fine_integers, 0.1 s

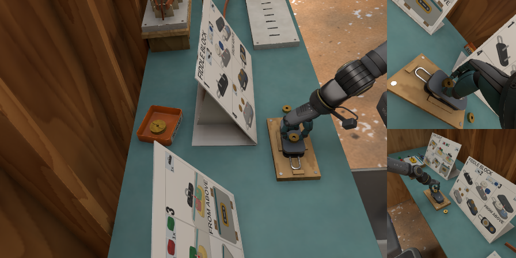R 494 110 63, -1 1 -100, 100 -10 -1, 11, tips 13 23 104, 13 57 105, 6 37 54. Base. Camera 676 623 724, 10 -65 -76, -99 -2 -12
49385,10981,6348,-23166,-20989,73,1115,1297,2325,10437,1300,5679,10483,566,3722,5353,0,0,0

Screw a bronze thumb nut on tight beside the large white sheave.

49540,10793,6422,-28401,-13420,-3,0,1379,3473,10139,1405,4620,10206,567,3680,5380,-20,-14,2
